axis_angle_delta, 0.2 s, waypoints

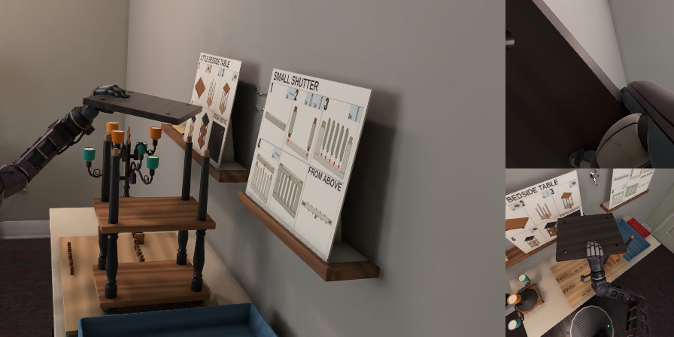R 484 -300 510, 87 -48 7, 1 16 99, 10, tips 12 25 104, 18 49 105, 4 48 105, -10 46 102, -22 46 92. Base. Camera 264 -1847 707, 36 91 -23, 93 -35 9

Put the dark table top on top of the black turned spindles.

position: -0.1 -5.0 0.0; rotation: 0.00 0.03 -1.00 26.1; gripper: 0.0; thumb: 0.0 4.2 -2.5; index: -0.2 -2.3 -1.2; middle: 0.0 -1.0 -0.5; ring: 0.1 -0.6 -0.3; little: 0.3 -0.4 -0.1
base: 0.0 0.0 0.0
